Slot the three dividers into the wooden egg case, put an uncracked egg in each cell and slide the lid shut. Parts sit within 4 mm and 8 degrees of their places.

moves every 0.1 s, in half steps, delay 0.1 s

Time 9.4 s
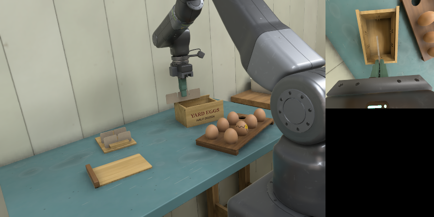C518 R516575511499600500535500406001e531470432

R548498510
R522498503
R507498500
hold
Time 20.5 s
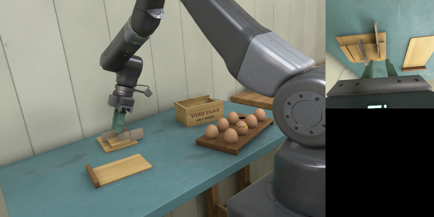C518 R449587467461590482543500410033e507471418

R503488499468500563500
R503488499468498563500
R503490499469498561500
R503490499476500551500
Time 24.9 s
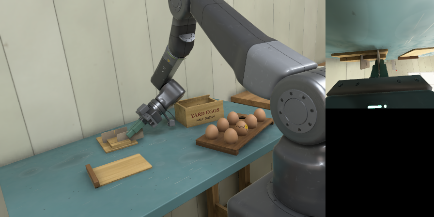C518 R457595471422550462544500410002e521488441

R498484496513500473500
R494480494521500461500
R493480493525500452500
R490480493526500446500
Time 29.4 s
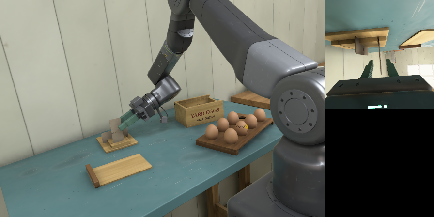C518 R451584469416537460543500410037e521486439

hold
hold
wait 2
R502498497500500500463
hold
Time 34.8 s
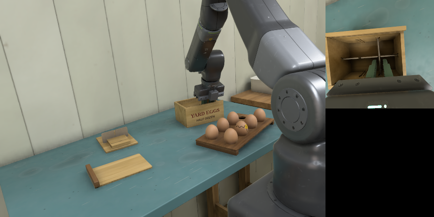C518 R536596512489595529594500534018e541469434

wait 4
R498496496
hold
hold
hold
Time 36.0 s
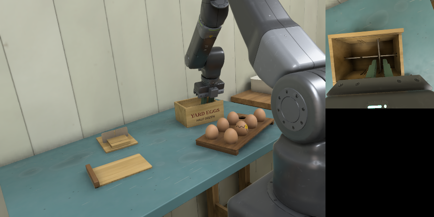C518 R536592512489595529594500534018e542467432

R476416489491510503500
R453442481478520507514
R425476472467530514500
R408500465457536517500
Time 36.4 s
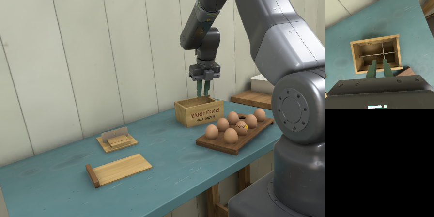C518 R531575510489597523596505526018e542460425

R398510461453540520500
R399512460453542520500
R398512459453542520500
R399512460452540518500
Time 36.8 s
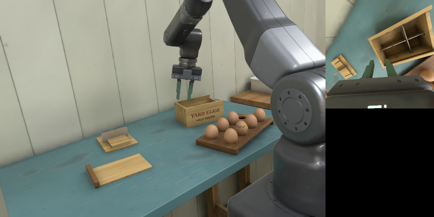C518 R510576503478597496597522493032e535466429

R398512461452540521500
R398512461452542521500
R399512460453542520500
R397512460453542520500
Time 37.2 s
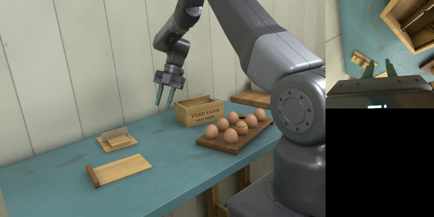C518 R488579495460587473586526456032e529475435

R398512461452542521500
R400512463452542521500
R403512462453542520500
R409512464457540517500
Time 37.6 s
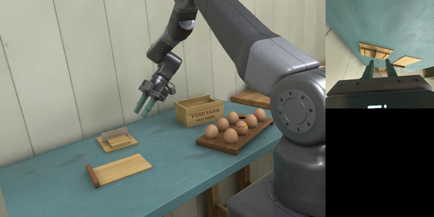C518 R466582487438568461564516425032e524483439

R431508474468530515500
R453506483479520510500
R478502490489512505500
hold
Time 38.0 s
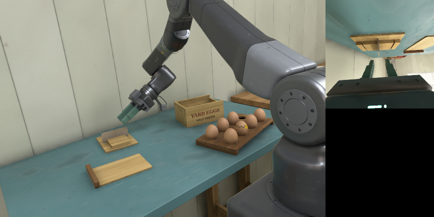C518 R451584482423551461545501411032e520488440

hold
hold
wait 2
R500500500
hold
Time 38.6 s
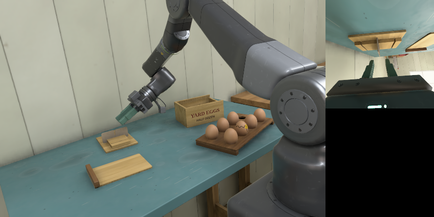C518 R450584481422550462543500410032e520488440

R501500498
hold
hold
hold
R492510494
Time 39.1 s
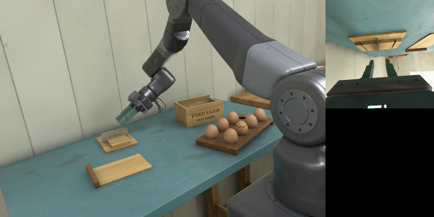C518 R450584482422550462543500410032e519488440

R483522489
R474534485
R471538483
R472534484
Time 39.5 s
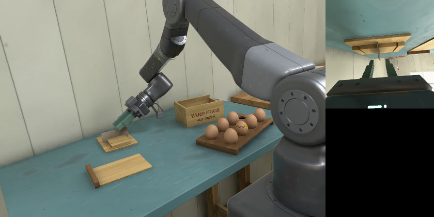C518 R446590480422550462543500410032e517491441

R480524487
R492512494
hold
R501498498
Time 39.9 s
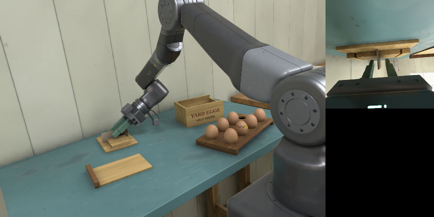C518 R442595478422550462543500410032e514495441

R501498498499500502468
hold
hold
hold
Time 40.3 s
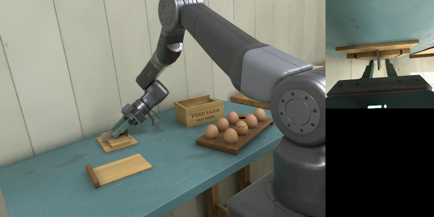C518 R442595478422549462543500410032e514495441

hold
hold
hold
hold
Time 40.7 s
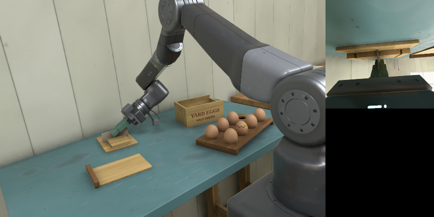C518 R442595478422550462543500410002e514495441

hold
R499498497
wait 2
R501498498
R501496498502500497500
R503492499506500487500
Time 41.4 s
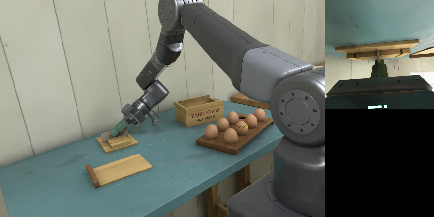C518 R442595478422550462543500410002e514495441

R503486499512500474500
R506480499521498461500
R506478499526498450500
R504482501528500447500
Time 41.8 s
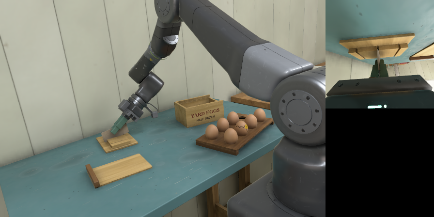C518 R443592478432565467544500410002e511488435

R503486499528500447500
R503488499528500447500
R502490501529502445500
R502494501529502445500
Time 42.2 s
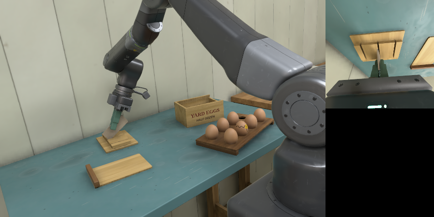C518 R443589478463591482544500410002e503480423

R501496498526500446500
R501500498526500446500
R503504499528500444500
R503510499529500445500
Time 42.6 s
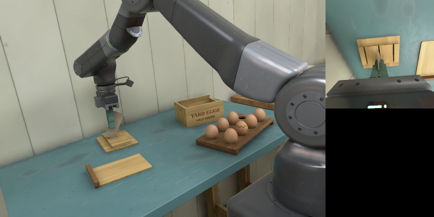C518 R443588478502600501544500410002e492483415

R503512499527500448500
R504512498522500457500
R503510499515500469500
R504504501508500484500
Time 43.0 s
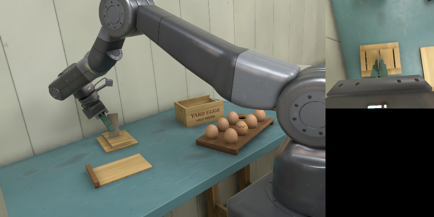C518 R443590478538590519544500410002e480496410

hold
hold
hold
hold
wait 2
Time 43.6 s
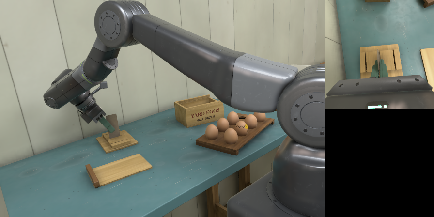C518 R444591479545587522544500410002e478500410

R504498501
hold
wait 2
R503500499500500500535
hold
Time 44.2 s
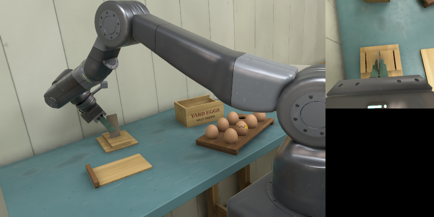C518 R444591479545587522544500410002e478499410

hold
hold
hold
hold
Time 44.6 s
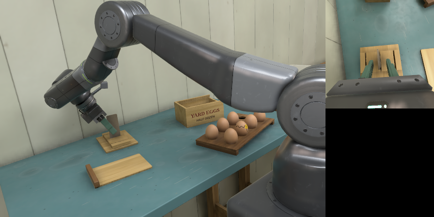C518 R444591479545587522543500410037e478500410

R503496499497500508500
R503494499491500518500
R504490501482500534500
R504490501477500549500
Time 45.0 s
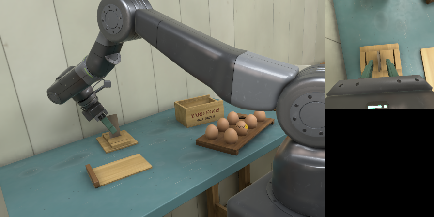C518 R444591479537591518544500410037e480497410

R506488502470500559500
R506488499468500563500
R504488501468500563500
R503486499468500563500
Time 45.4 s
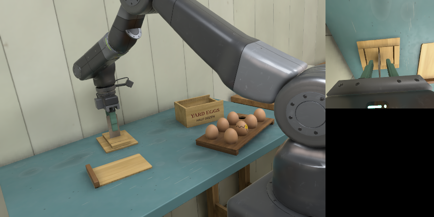C518 R445589479495600497544500410037e493483416

R504488501468500563500
R504488501468500563500
R503488499468500563500
R503488499468500563500
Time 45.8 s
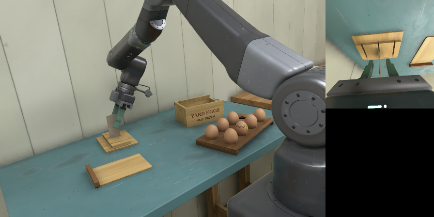C518 R445587479451584476544500410037e506479425

R503490499468500563500
R503488499468498563500
R503490499472498556500
R506492499478500543500
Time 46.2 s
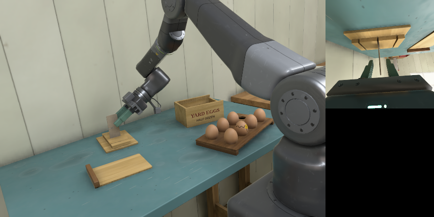C518 R445584480421548462544500410037e516488438

R504494498487500527500
hold
hold
hold
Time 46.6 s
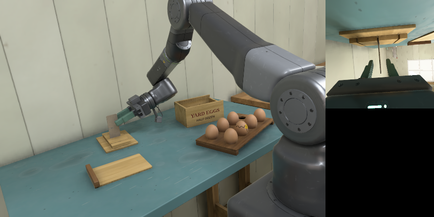C518 R446583480414531459543500410037e520495444

hold
R499500497
R499500494
R499500494
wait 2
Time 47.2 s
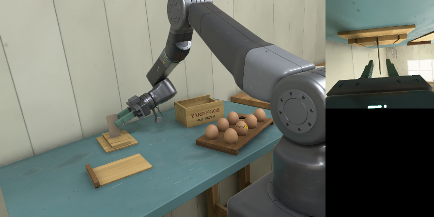C518 R446584479414531459544500410037e520495444

R501498498500500500463
hold
hold
hold
hold
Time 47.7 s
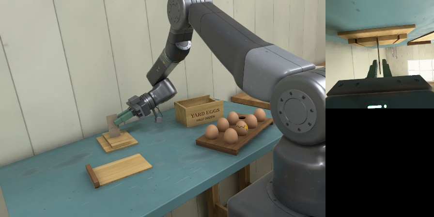C518 R446584479414531459544500410004e520495444

hold
R499496497
R499482497
R501462498
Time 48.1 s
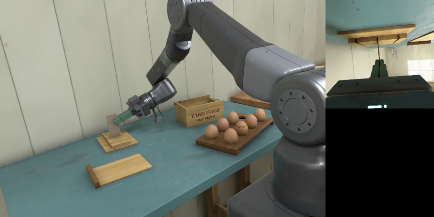C518 R445583479414531459543500410002e520495444

R507438500504496498500
R517426504509492497500
R538438511525482491500
R561458516539472485500
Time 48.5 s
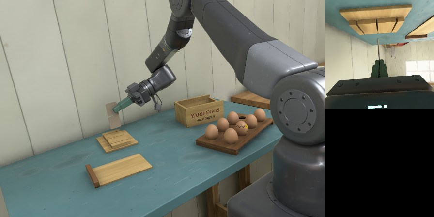C518 R448571480417535457547504412002e522487441

R574474523547466480500
R577482522549464480500
R578488523551464481500
R580492524549464480500
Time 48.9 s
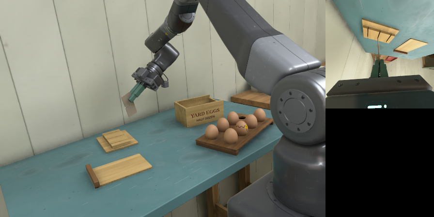C518 R464565485435561455569523431002e525479436

R582496525550464478500
R582500528550464478500
R584506529552462479500
R587512531552462479500
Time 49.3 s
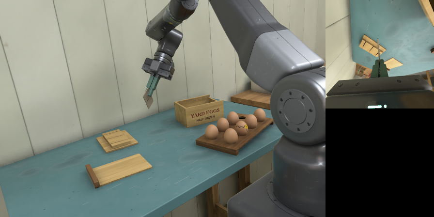C518 R481565491456584468587531462002e528471431

R591516534550464478500
R592520535550464478500
R593524537552464479500
R593524537552464479500
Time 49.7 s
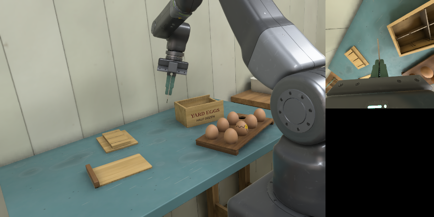C518 R501568499476597492597524498002e532464426

R591522536549464480500
R584522532547466480500
R566516524537474484500
R543510514527484489500
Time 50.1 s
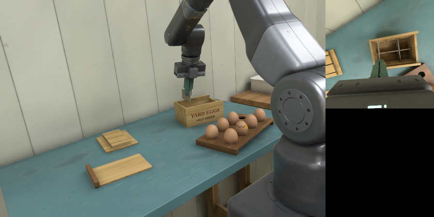C518 R519573506488597521596506528002e536459422

R522506507513492494500
hold
hold
hold
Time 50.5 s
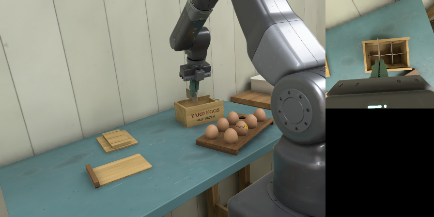C518 R523574508490595529594500533002e538458421

R501516496502500501500
R503532495
R502546497
R501548498
